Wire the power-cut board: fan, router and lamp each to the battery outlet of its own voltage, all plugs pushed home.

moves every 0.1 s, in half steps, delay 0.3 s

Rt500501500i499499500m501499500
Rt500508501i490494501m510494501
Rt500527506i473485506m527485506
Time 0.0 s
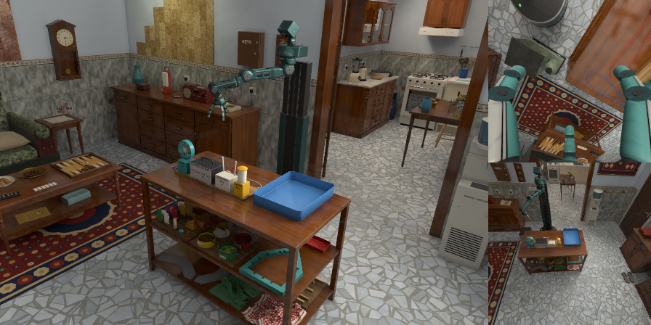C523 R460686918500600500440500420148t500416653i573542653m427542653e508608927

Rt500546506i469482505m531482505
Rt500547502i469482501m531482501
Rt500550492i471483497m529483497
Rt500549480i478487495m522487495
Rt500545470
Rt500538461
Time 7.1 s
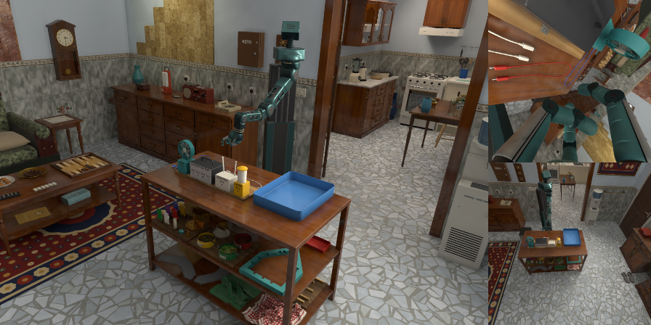C523 R479705811443570544445428543036t500530607i521512653m479512653e544651844

R500504500
R500514500e500514498
R500528500e500528498
R500540500e500540500
R500548498e500542498
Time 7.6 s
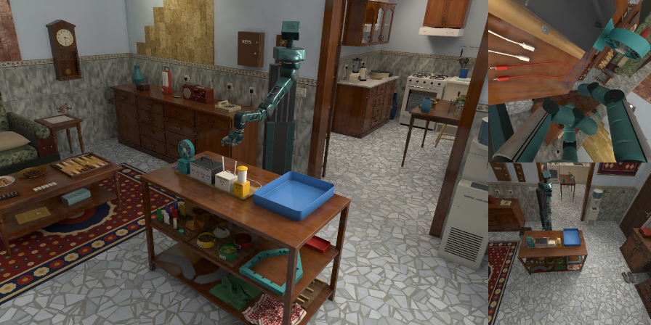C523 R479705811443570544445428543036t500530607i521512653m479512653e544652844

R500554500e500544498
R500548500e500544500
R500542500e500544500
R500544500e500544500
R500546500e500544500
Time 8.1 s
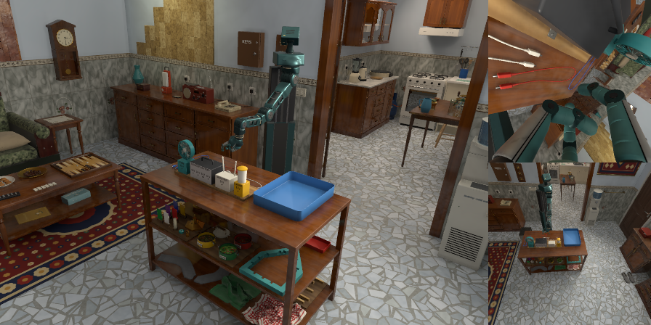C523 R479717811443570544445428542035t500530607i521512653m479512653e544663844

R500544500e500544500
R500542500e500544500
R502542500e500544500
R502542500e500544500
R500542500e500544500
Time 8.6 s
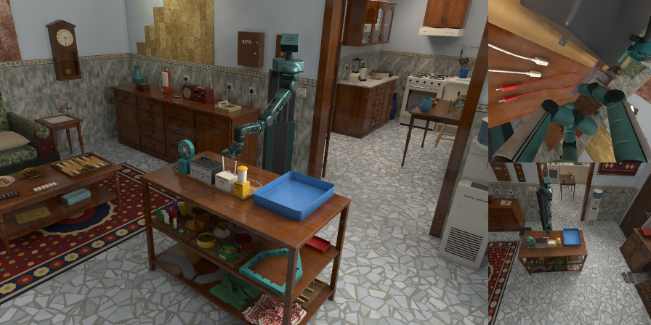C523 R479729811443570544445428542036t500530607i521512653m479512653e544674844

R500542500e500544500
R500542500e500542500
R500542500e500542500
R500538500e500544500
R500528500e500544500
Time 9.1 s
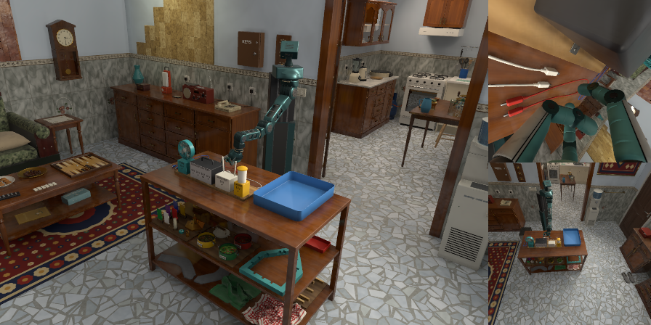C523 R479740811443570544445428542036t500530607i521512653m479512653e544686844

R500518500e500530500
hold
hold
hold
hold
